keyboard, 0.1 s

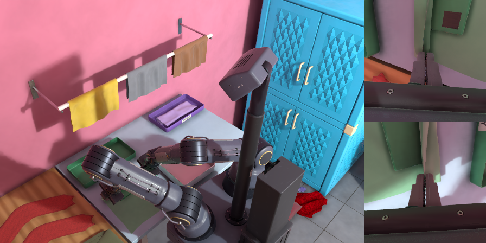R -161 1315 1166, -32 88 34, -62 -47 63, 2. L -310 1318 1025, -32 89 33, 62 46 -63, 2. Base. Camera 1351, 1 65 76, 100 -2 0

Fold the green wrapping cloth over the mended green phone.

R> d3 f4 s3 i1 j1 L> d3 f3 s2 i2 j1 z2
